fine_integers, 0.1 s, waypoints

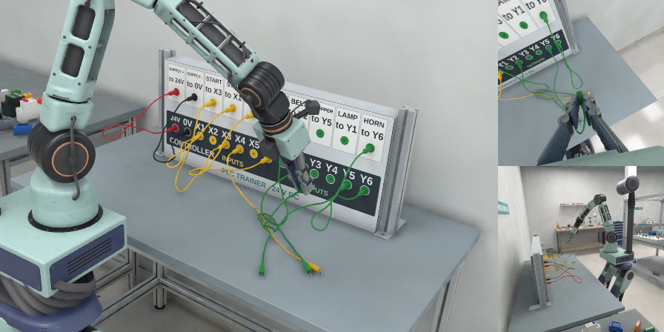R 348 -383 243, 49 -15 -86, -30 -95 0, 11. Base. Camera -715 -863 796, 79 46 -41, 52 -85 6
34836,-38311,24290,29221,-4475,8026,1131,0,0,0

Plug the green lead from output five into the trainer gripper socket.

37928,-33401,25338,29846,-2611,8094,30,47,8,-5
